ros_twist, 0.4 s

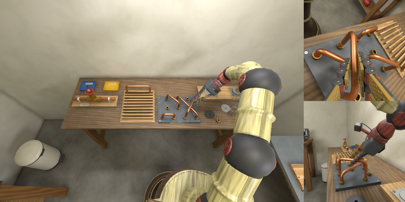R 612 71 982, -47 57 -68, 26 82 51, 13. Camera 49 210 1775, 52 15 -84, 27 -96 0

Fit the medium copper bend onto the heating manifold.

twist: {linear: {x: 0.000, y: 0.001, z: -0.034}, angular: {x: 0.00, y: 0.00, z: 0.00}}
gripper: {position: 0.000}
